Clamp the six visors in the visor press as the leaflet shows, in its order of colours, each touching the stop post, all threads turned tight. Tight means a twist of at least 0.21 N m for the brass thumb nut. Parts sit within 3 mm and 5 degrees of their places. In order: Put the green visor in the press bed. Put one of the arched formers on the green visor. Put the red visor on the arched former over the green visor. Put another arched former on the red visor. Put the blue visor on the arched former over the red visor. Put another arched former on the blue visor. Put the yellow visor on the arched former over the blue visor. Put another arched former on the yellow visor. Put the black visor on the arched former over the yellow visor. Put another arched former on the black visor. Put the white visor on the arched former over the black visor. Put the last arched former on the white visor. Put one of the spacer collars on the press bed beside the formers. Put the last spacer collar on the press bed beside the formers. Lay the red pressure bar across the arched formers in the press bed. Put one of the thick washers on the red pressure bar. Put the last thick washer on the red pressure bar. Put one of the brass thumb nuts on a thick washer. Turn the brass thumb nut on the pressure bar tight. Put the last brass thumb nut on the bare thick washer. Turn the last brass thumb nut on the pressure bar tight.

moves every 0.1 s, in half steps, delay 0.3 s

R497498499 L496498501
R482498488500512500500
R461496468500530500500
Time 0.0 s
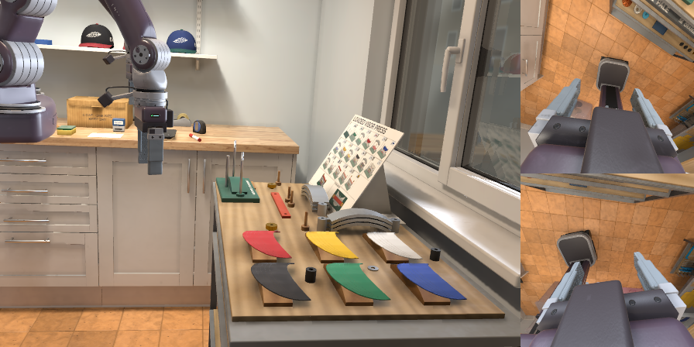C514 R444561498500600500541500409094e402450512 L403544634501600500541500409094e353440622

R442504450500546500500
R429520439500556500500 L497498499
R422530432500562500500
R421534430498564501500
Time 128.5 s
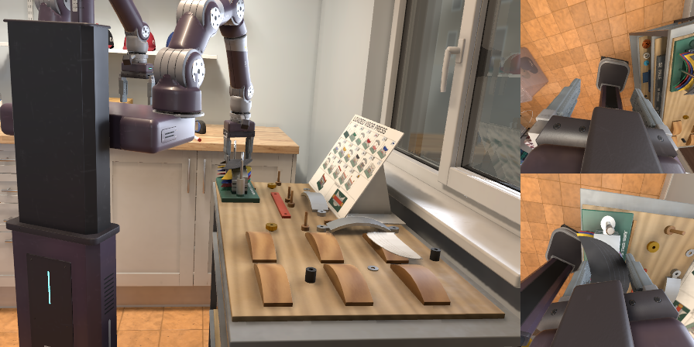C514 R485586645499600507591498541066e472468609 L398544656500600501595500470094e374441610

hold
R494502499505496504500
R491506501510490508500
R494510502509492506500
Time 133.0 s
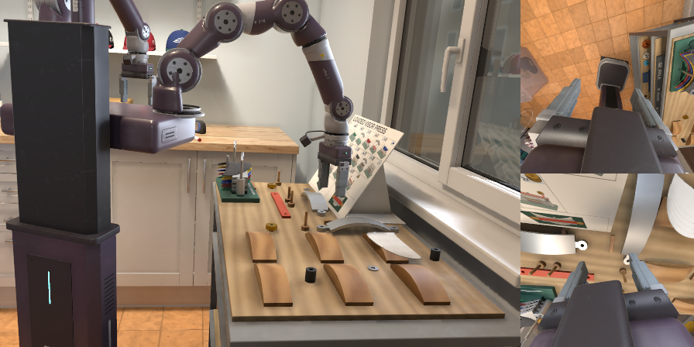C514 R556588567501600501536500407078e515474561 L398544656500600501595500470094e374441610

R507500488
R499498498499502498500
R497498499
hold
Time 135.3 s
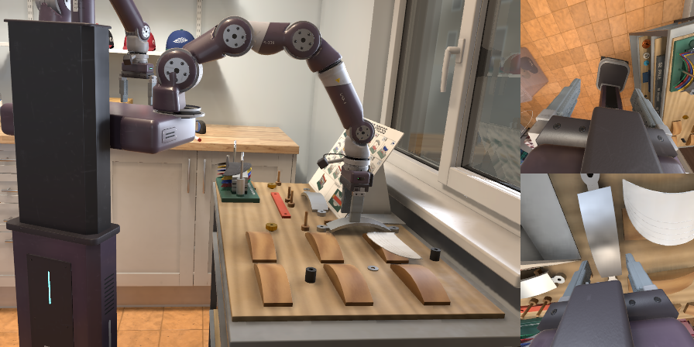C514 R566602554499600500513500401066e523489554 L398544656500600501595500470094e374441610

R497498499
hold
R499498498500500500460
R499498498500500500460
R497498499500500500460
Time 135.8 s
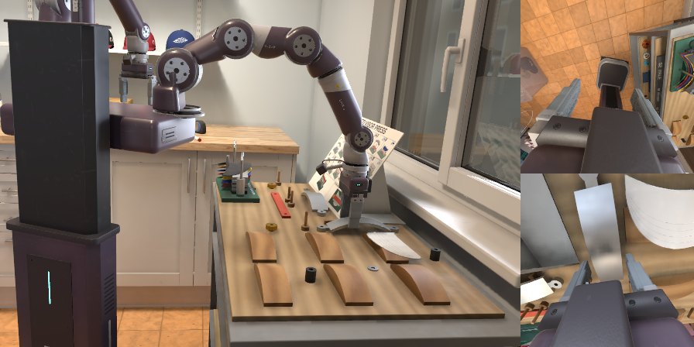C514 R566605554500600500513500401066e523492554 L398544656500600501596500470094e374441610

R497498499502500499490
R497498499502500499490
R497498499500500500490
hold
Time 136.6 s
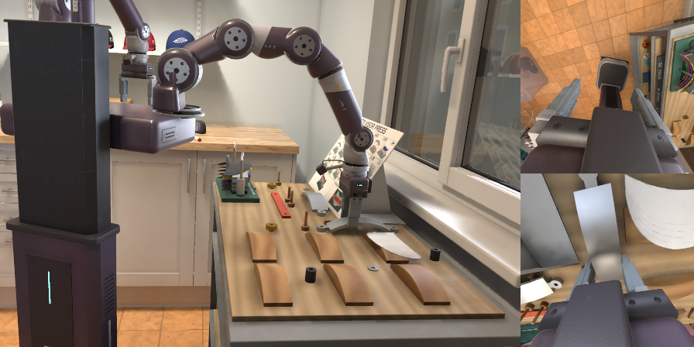C514 R566605554500600500512500401050e523492554 L398544656500600501595500470094e374441610

R497450499
R497422502499498498500
R493400505499496498500
R488388508500494500500
R487386509501492502500
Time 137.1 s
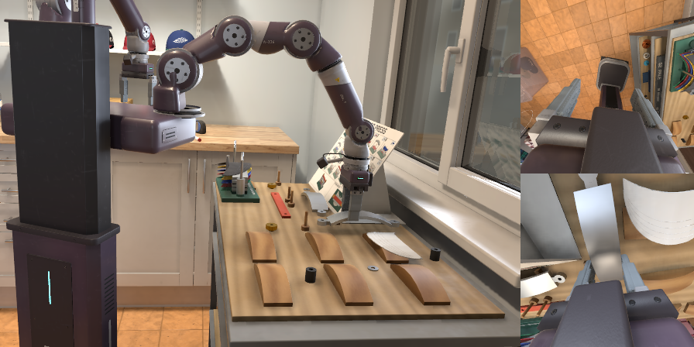C514 R566599555500600500513500401050e522488554 L398544656500600501595500470094e374441610

R485388510501492502500
R486388512500492500500
R486388512500492500500
R483390514500490500500
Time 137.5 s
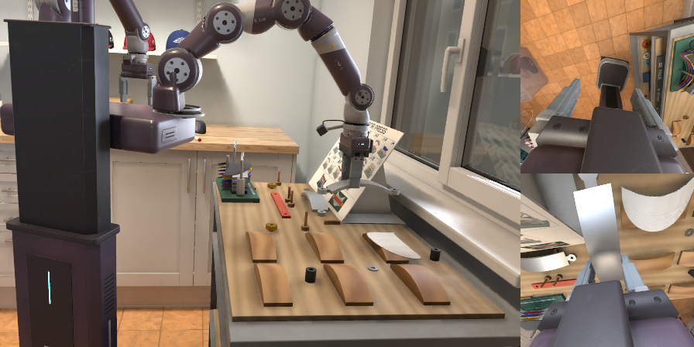C514 R563576556500600500517500402050e515472555 L398544656500600501596500470094e374441610

R469408526500482500500
R452434543500472500500
R437470560501462502500
R425500571501454502500
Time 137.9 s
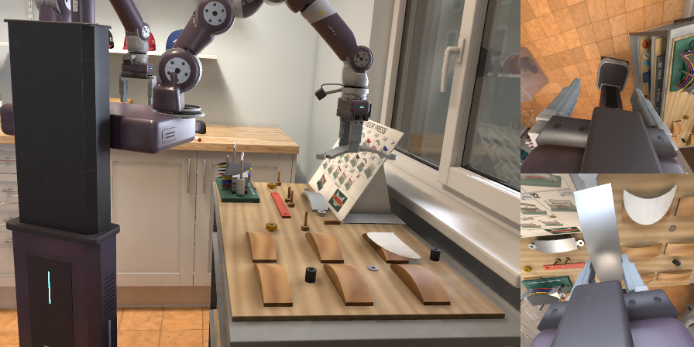C514 R560554560501600500524500403050e505457556 L398544656500600501595500470094e374441610

R421514576500450500500
R418516575500450500500
R418514575501450502500
R418514575503450501500
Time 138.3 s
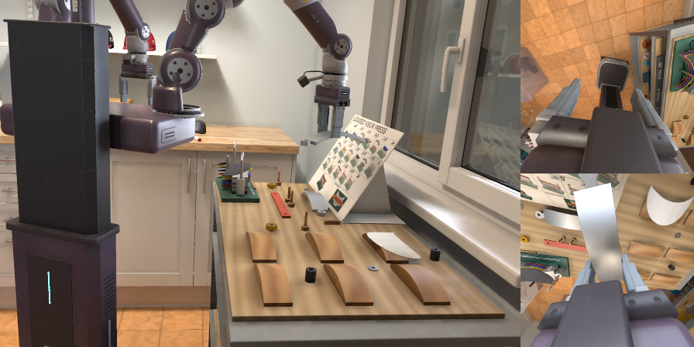C514 R547550573500600499551499414050e494449561 L398544656500600501596500470094e374441610

R420514574503450501500
R418514575501450502500
R418514575501450502500
R418516575503450501500
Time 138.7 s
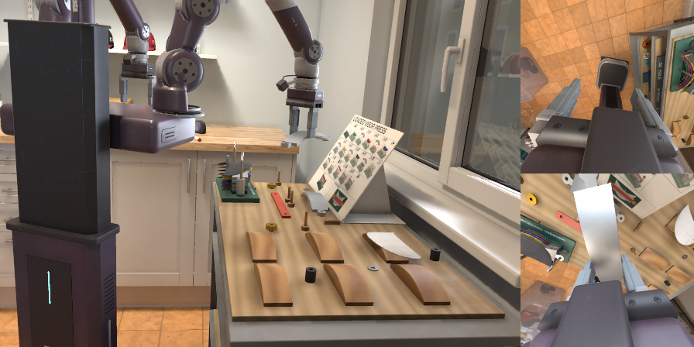C514 R530554589501600500579499438050e487447569 L398544656500600501595500470094e374441610

R420516574503450501500
R420514574503450501500
R420514574501452502500
R422514573501452502500
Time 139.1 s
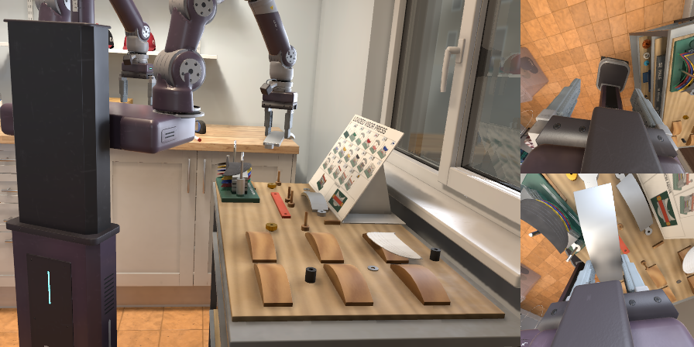C514 R514558606500600499596499471050e480446577 L398544656500600501595500470094e374441610

R434512562503458501500
R450510547503468501500
R471504525
R488498508503494501500
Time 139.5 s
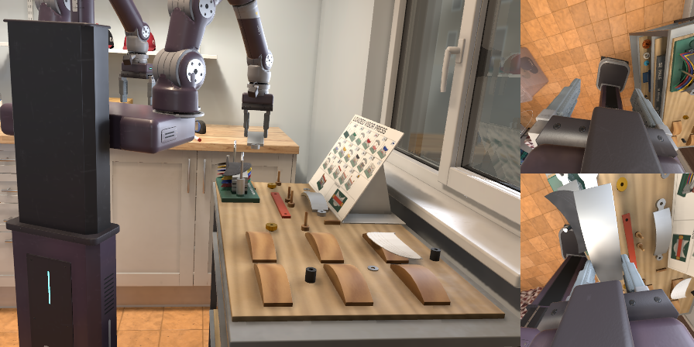C514 R498561622500600499600500506050e474448586 L398544656500600501595500470094e374441610

hold
hold
R499498498
hold
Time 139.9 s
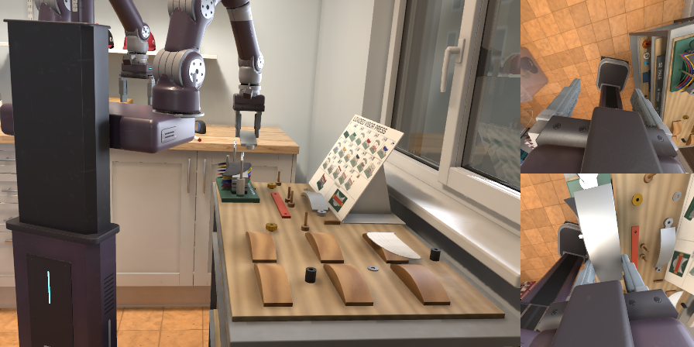C514 R493563626500600500599500516050e471449590 L398544656500600501595500470094e374441610

R499498498
R499498498
hold
R499498498
hold
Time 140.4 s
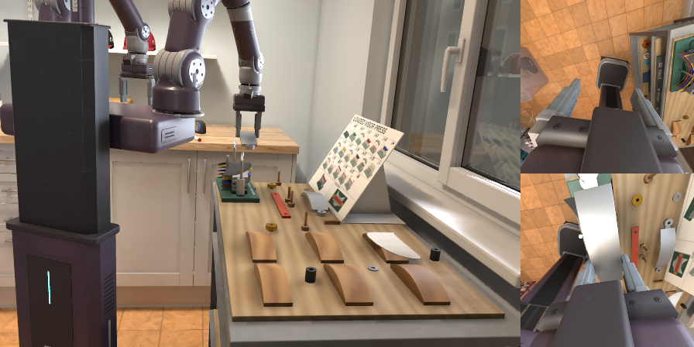C514 R493563626500600500599500517050e471449590 L398544657500600501596500470094e374441610

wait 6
R480502506
R465508512
R466512511
R480514506
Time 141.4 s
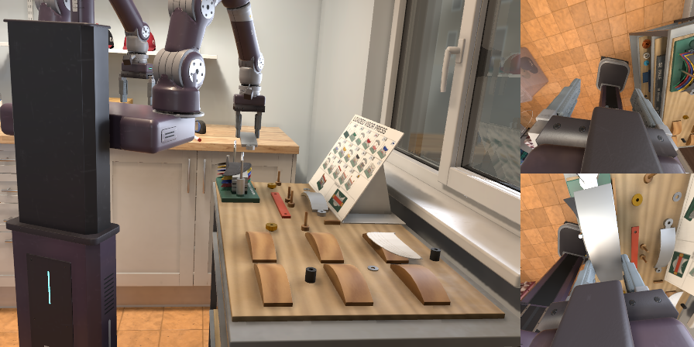C514 R493563627500600500599500516050e471450590 L398544656500600501595500470094e374441610

R492516503501500502500
R497514499
R499508498
hold
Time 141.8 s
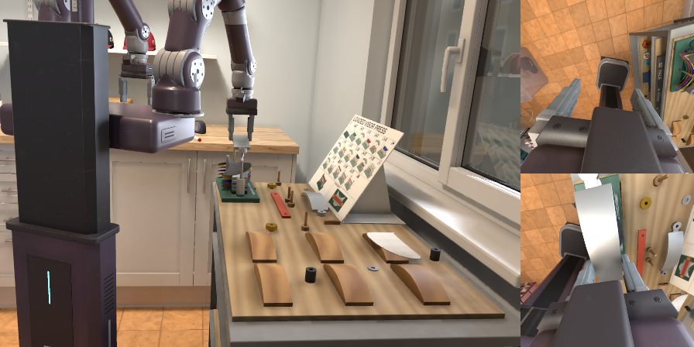C514 R487567629500600500599500516050e469451593 L398544657500600501595500470094e374441610

hold
R498496497
R498502497
R499530498
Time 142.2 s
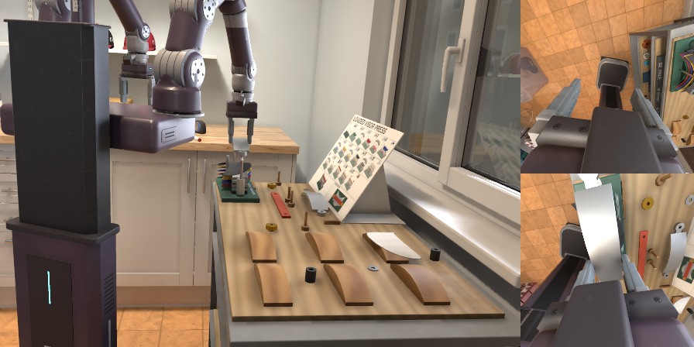C514 R487569629500600500599500516050e470453595 L398544656500600501595500470094e374441610

R500560500e519540542
R499570498 Le500502500
R497564499
R498544497
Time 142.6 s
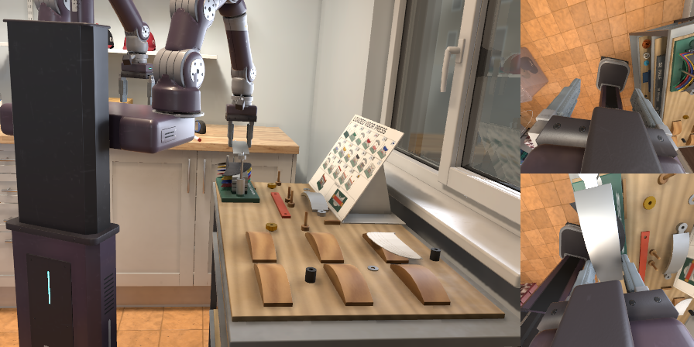C514 R487573629500600500599500516050e471454596 L398544656500600501595500470094e374441610

R498524497
R498510497
hold
hold
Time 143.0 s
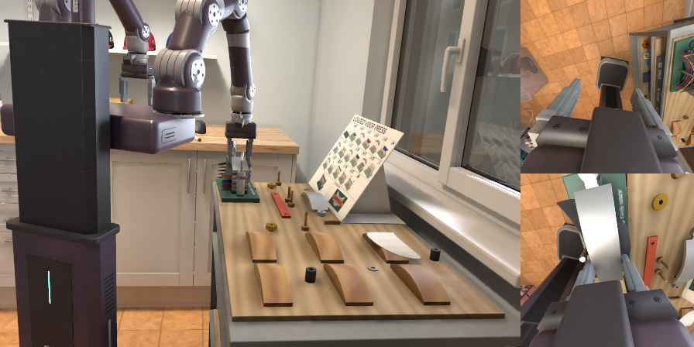C514 R487586629500600500599500516050e474464603 L398544657500600501595500470094e374441610

R499498498500500500510
R499498498500500500508
R499498498
hold
hold
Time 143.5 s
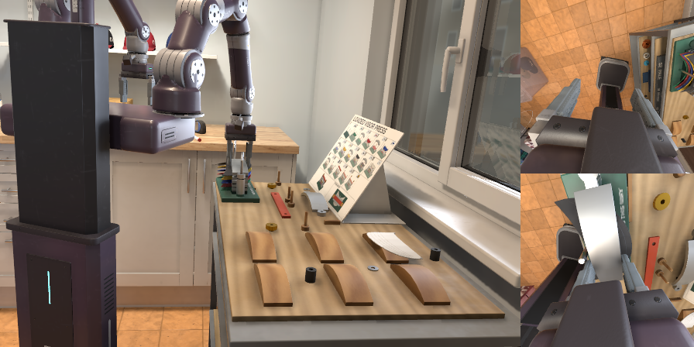C514 R487587629500600500599500516052e475465604 L398544656500600501595500470094e374441610

hold
R499462498500500500528
R504428492
R527424472500502500500
R552438448500504500500
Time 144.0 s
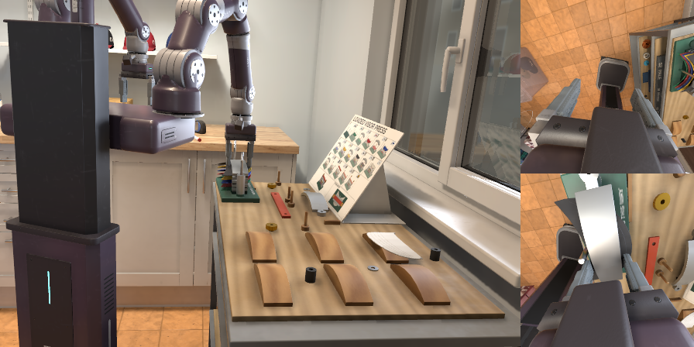C514 R487586629500600500599500516059e475465604 L398544656500600501595500470094e374441610

R569458431498506501500e532468447
R577474425497508499500e538480452
R579492424499508498500e544494458
R578506423499508498500e549506462
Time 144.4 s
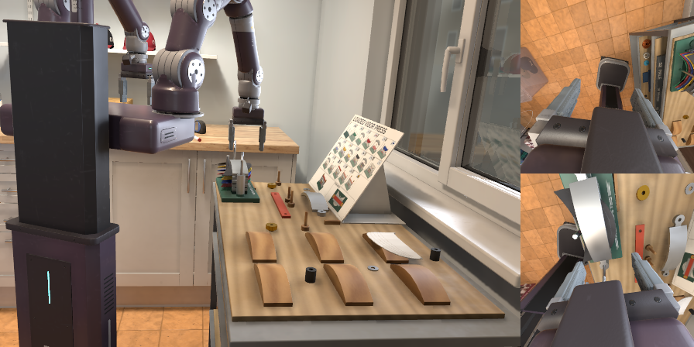C514 R494572622500600501599500515086e475455594 L398544656500600501595500470094e374441610

R577514421499508498500e554512463
R578518420499508498500e556516464 Le498504497
R580518421499508498500
R580520421499508498500
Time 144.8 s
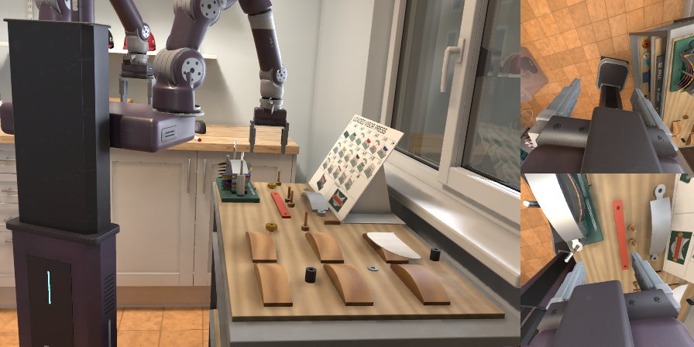C514 R511571606499600501600501509086e484453584 L398544657500600501595500470094e374441611

R578520423498508497500
R577522421498508497500
R577520421498508497500
R578520423499508498500
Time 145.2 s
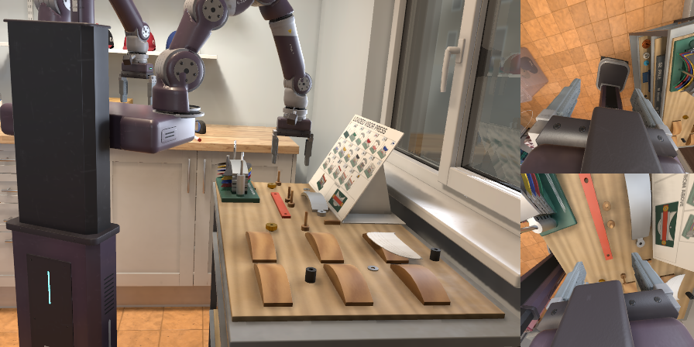C514 R528576589499600501600501503086e496457576 L398544656500600501595500470094e374441610

R580520421499508498500
R578522420499508498500
R578522423498508497500
R578522423498508497500
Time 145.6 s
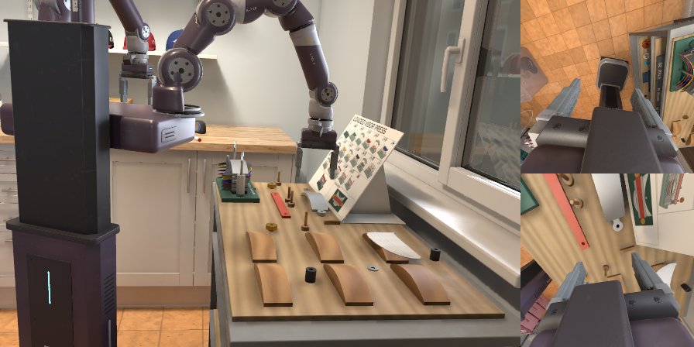C514 R545581573499600501600502498086e507464566 L398544656500600501595500470094e374441610

R578520423498508497500
R577520421499508498500
R577520421499508498500
R576520424499508498500
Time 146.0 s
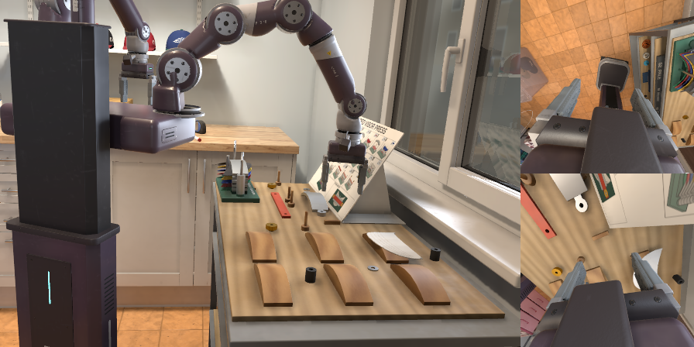C514 R561586557499600501600501492086e516473556 L398544656500600501595500470094e374441610

R565518436498506497500
R548514450499504496500
R524506471
R508500490499502498500
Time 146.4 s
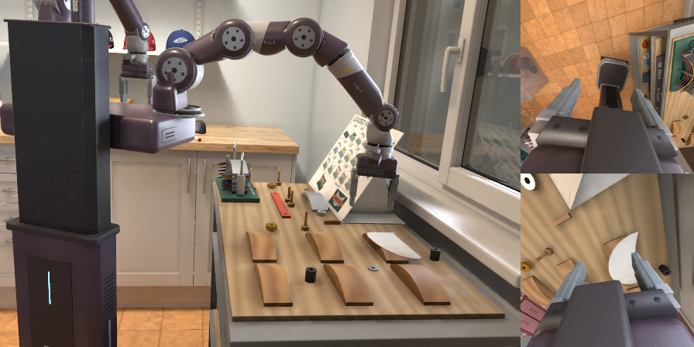C514 R577590541498600501599502486086e523487547 L398544656500600501595500470094e374441610

hold
hold
R499498498
hold
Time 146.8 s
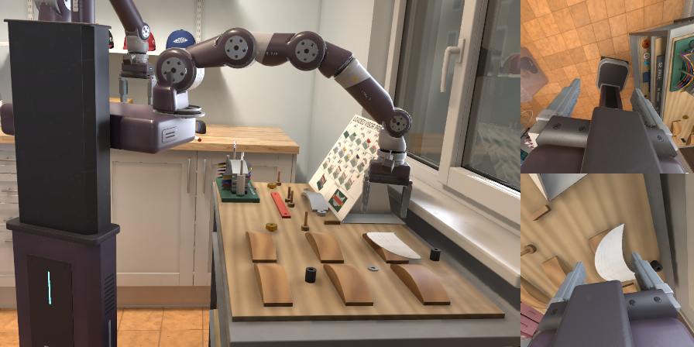C514 R582592536499600500599501485086e526495543 L398544656500600501595500470094e374441610

hold
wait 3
R497496499
hold
R496496501
